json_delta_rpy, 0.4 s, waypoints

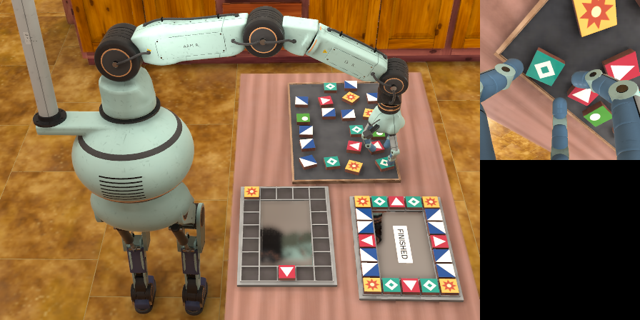R -51 -695 820, 2 1 -100, 94 35 2, 50, tips 0 -53 147, 20 12 147, -20 11 147. Base. Camera -1450 -435 2104, 72 7 -69, 6 -100 -4

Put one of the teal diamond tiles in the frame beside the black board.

{"arm": {"position": {"x": 0.2, "y": -2.2, "z": -32.3}, "rotation": {"roll": 0.0, "pitch": 0.1, "yaw": 0.9}, "thumb": {"thumb_x": 0.0, "thumb_y": 0.2, "thumb_z": 0.0}, "index": {"index_x": 0.1, "index_y": 0.3, "index_z": -0.6}, "middle": {"middle_x": -0.4, "middle_y": 0.4, "middle_z": -0.3}}, "base": {"forward": 0.0, "left": -0.1, "turn_left": 0.0}}
